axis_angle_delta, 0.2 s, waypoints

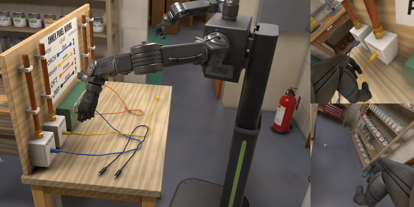R 462 -326 243, 6 10 -99, 86 -50 0, 12, tips 14 22 90, 14 57 92, 5 36 62, -8 33 56, -18 33 50. L 506 422 109, 14 -18 -97, 6 -98 18, 13, tips 14 -22 90, 14 -57 92, 6 -37 61, -8 -34 52, -18 -33 47. Base. Camera -79 1293 735, 28 -83 -47, -94 -34 4

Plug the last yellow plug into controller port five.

right position: 0.0 0.0 0.0; rotation: 1.00 0.00 -0.01 0.1; gripper: 1.2; thumb: 0.0 0.0 0.0; index: 0.0 0.1 0.0; middle: 0.0 0.0 0.0; ring: 0.0 0.0 0.0; little: 0.0 0.0 0.0
left position: -2.3 -7.1 0.1; rotation: 0.11 -0.06 -0.99 11.6; gripper: 1.3; thumb: 0.0 0.0 0.1; index: 0.0 0.0 0.0; middle: 0.0 0.0 0.0; ring: 0.0 0.0 0.2; little: 0.0 0.0 0.1
base: 0.0 0.0 0.0
